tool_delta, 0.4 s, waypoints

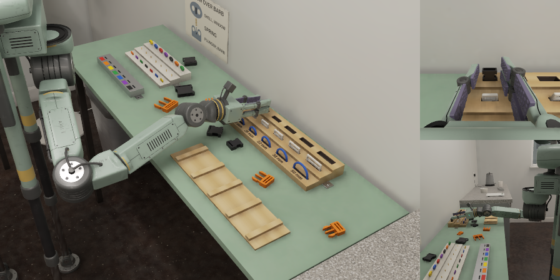R 152 832 1296, 83 17 52, 53 1 -85, 38. Base. Camera 901, 0 60 80, 100 0 0

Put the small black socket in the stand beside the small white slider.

R514508473499469500507 B500500500
